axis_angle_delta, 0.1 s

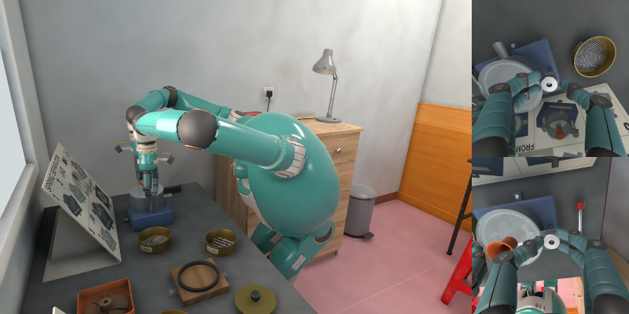R 511 -93 910, 0 0 -100, 4 -100 0, 18, tips 0 -18 145, 12 16 146, -12 18 146. L 487 57 910, 0 0 -100, 23 97 0, 28, tips 0 23 145, 12 -22 147, -12 -22 146. Base. Camera 500 985 1348, -30 -90 -33, -95 31 2

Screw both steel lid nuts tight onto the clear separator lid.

right position: -0.1 -0.1 0.0; rotation: -0.48 0.14 0.86 0.2; gripper: 1.9; thumb: 0.0 -0.2 0.0; index: 0.0 0.1 0.0; middle: 0.0 0.2 0.0
left position: 0.0 0.0 0.0; rotation: 0.17 0.05 0.98 0.1; gripper: 2.1; thumb: 0.0 -0.4 0.0; index: 0.0 0.5 0.0; middle: 0.0 0.4 0.0
base: 0.0 0.0 0.0
